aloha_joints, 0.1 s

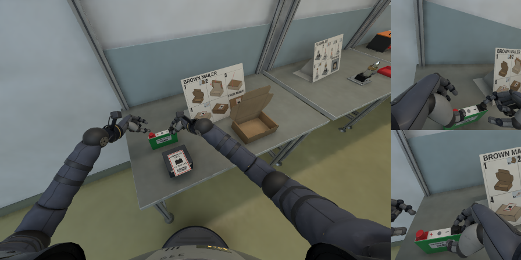R joints 38 8 -51 82 28 -45 66, 592 117 957, -1 71 -71, 100 2 0, 21, tips 16 21 124, 15 72 125, 6 43 74, -10 40 65, -21 40 59. L joints 8 38 -10 110 41 -50 62, 569 229 999, 30 -68 -67, -92 -40 0, 21, tips 15 -22 124, 15 -72 125, 7 -43 74, -10 -40 66, -21 -39 60. Torso joints 794. Base. Head 0 50. Camera 127 0 1501, 64 0 -77, 0 -100 0
[0.146, 0.664, -0.179, 1.926, 0.712, -0.871, 1.082, 0.22, 0.015, -0.022, 0.124, 0.015, -0.072, 0.125, 0.007, -0.043, 0.074, -0.010, -0.040, 0.066, -0.021, -0.039, 0.060, 0.656, 0.147, -0.890, 1.440, 0.489, -0.792, 1.147, 0.22, 0.016, 0.021, 0.124, 0.015, 0.072, 0.125, 0.006, 0.043, 0.074, -0.010, 0.040, 0.065, -0.021, 0.040, 0.059, 0.794, 0.000, 0.000, 0.000, 0.001, 0.873]

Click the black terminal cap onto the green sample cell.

[0.148, 0.663, -0.179, 1.923, 0.713, -0.871, 1.081, 0.22, 0.015, -0.022, 0.124, 0.015, -0.072, 0.125, 0.007, -0.043, 0.074, -0.010, -0.040, 0.065, -0.021, -0.039, 0.060, 0.643, 0.146, -0.896, 1.421, 0.487, -0.766, 1.138, 0.22, 0.016, 0.021, 0.124, 0.015, 0.072, 0.125, 0.006, 0.043, 0.074, -0.010, 0.040, 0.065, -0.021, 0.039, 0.060, 0.794, 0.000, 0.000, 0.000, 0.001, 0.873]
